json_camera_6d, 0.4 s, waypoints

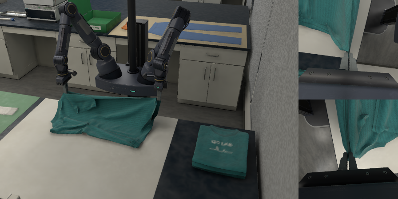R -543 -55 1955, 0 84 53, -26 52 -82, 4. L 60 -9 1793, -1 85 53, 20 -52 83, 2. Base. Camera 1128, 0 -85 -53
{"right": {"position": [-0.543, -0.055, 1.955], "rotation": [0.966, 0.139, -0.219, -0.260, 0.516, -0.816], "gripper": 0.004}, "left": {"position": [0.060, -0.009, 1.793], "rotation": [-0.981, -0.111, 0.162, 0.196, -0.519, 0.832], "gripper": 0.002}, "base": [0.000, 0.000, 0.000]}

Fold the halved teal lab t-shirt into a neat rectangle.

{"right": {"position": [-0.545, -0.061, 1.951], "rotation": [0.965, 0.142, -0.219, -0.261, 0.517, -0.815], "gripper": 0.000}, "left": {"position": [0.064, -0.014, 1.786], "rotation": [-0.966, -0.144, 0.214, 0.258, -0.513, 0.819], "gripper": 0.002}, "base": [0.000, 0.000, 0.000]}
